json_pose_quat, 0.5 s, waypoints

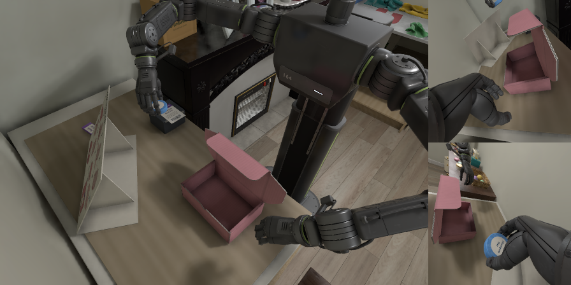R 510 -262 314, -12 12 -99, 72 70 -1, 49, tips 12 10 105, 18 71 106, 3 72 105, -10 67 102, -23 68 92. L 510 214 175, -12 -7 -99, -49 87 -1, 35, tips 12 -16 104, 17 -63 106, 3 -64 106, -11 -64 102, -23 -65 92. Base. Camera 824 305 824, -48 -49 -73, -73 69 2
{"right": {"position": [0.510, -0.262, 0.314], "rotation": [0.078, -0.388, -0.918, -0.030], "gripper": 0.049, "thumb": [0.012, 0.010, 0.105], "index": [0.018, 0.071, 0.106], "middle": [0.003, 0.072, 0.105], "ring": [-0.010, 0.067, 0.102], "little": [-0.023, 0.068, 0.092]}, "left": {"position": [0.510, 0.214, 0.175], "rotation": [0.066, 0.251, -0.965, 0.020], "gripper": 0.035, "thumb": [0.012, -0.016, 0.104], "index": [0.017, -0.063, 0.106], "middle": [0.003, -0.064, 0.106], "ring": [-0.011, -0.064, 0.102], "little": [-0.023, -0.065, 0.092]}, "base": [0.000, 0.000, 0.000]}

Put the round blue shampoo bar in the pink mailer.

{"right": {"position": [0.509, -0.144, 0.210], "rotation": [0.086, -0.174, -0.981, -0.015], "gripper": 0.034, "thumb": [0.014, 0.028, 0.102], "index": [0.017, 0.064, 0.105], "middle": [0.004, 0.063, 0.104], "ring": [-0.010, 0.064, 0.101]}, "left": {"gripper": 0.036, "thumb": [0.012, -0.015, 0.104], "index": [0.017, -0.063, 0.105]}}
